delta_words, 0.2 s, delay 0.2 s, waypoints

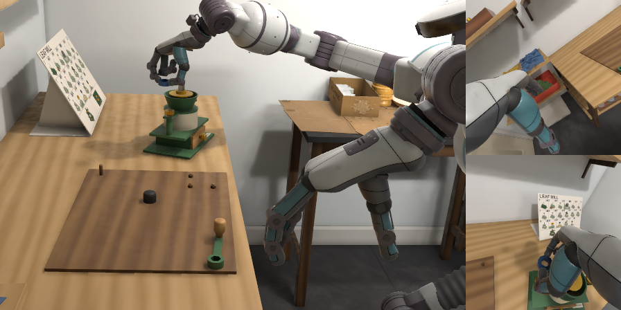R -172 451 1656, -17 96 -24, -79 2 61, 18, tips 25 32 133, 25 84 135, 9 56 78. L 145 376 652, 0 100 0, 100 0 4, 119, tips 21 13 152, 30 -130 154, 6 -130 154. Base. Camera 665, 2 37 93, 100 -5 0

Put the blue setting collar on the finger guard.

R right 38 up 25 away 80 ccw 5 tipright 1 close 15t500508497i501491497m500500500 L up 1 tipaway 0 B500500500
